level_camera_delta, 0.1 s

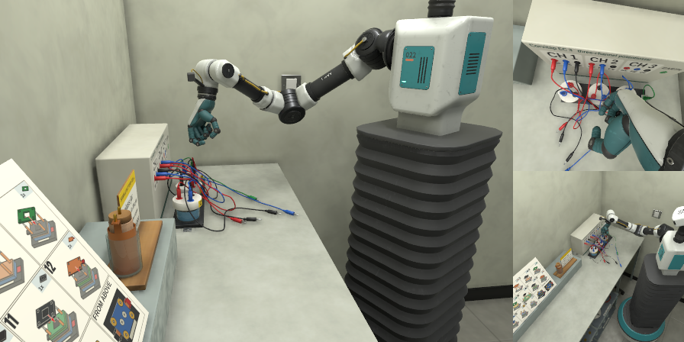R -147 294 1126, 46 79 -41, -80 57 19, 13, tips 17 28 106, 17 67 108, 6 44 74, -10 40 66, -21 39 59. Base. Camera 512, 0 33 95, 100 0 0

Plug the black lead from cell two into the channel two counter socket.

R527510495496470503499t500500500i500500500m500500500r500500500l500500500 B500500500
